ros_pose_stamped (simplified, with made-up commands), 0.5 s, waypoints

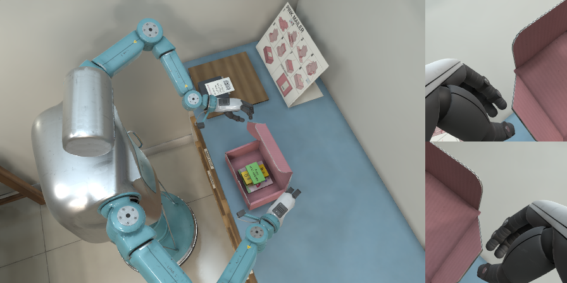R 541 -305 197, 51 30 -81, 79 21 58, 20, tips 15 29 124, 21 64 125, 4 65 125. L 547 35 199, 50 -31 -80, -78 23 -58, 20, tips 15 -30 124, 21 -64 126, 4 -64 125. Base. Camera 207 -544 1354, 14 42 -90, 92 -40 -4
right_pose: {position: {x: 0.5409, y: -0.3048, z: 0.1975}, orientation: {x: 0.559, y: 0.769, z: 0.285, w: 0.124}}
right_gripper: {position: 0.0201}
right_thumb: {thumb_x: 0.0151, thumb_y: 0.0295, thumb_z: 0.1245}
right_index: {index_x: 0.0212, index_y: 0.0644, index_z: 0.1251}
right_middle: {middle_x: 0.0040, middle_y: 0.0647, middle_z: 0.1252}
left_pose: {position: {x: 0.5467, y: 0.0352, z: 0.1989}, orientation: {x: -0.551, y: 0.773, z: -0.289, w: 0.120}}
left_gripper: {position: 0.0195}
left_thumb: {thumb_x: 0.0150, thumb_y: -0.0297, thumb_z: 0.1243}
left_index: {index_x: 0.0213, index_y: -0.0640, index_z: 0.1257}
left_middle: {middle_x: 0.0036, middle_y: -0.0644, middle_z: 0.1250}
base: {forward: 0.0000, left: 0.0000, turn_left: 0.000}

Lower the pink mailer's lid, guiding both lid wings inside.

right_pose: {position: {x: 0.5352, y: -0.3007, z: 0.2209}, orientation: {x: 0.549, y: 0.790, z: 0.272, w: 0.010}}
right_gripper: {position: 0.0317}
right_thumb: {thumb_x: 0.0150, thumb_y: 0.0236, thumb_z: 0.1245}
right_index: {index_x: 0.0212, index_y: 0.0700, index_z: 0.1250}
right_middle: {middle_x: 0.0040, middle_y: 0.0702, middle_z: 0.1252}
left_pose: {position: {x: 0.5416, y: 0.0316, z: 0.2224}, orientation: {x: -0.542, y: 0.795, z: -0.272, w: 0.008}}
left_gripper: {position: 0.0313}
left_thumb: {thumb_x: 0.0149, thumb_y: -0.0237, thumb_z: 0.1243}
left_index: {index_x: 0.0213, index_y: -0.0698, index_z: 0.1257}
left_middle: {middle_x: 0.0036, middle_y: -0.0699, middle_z: 0.1250}
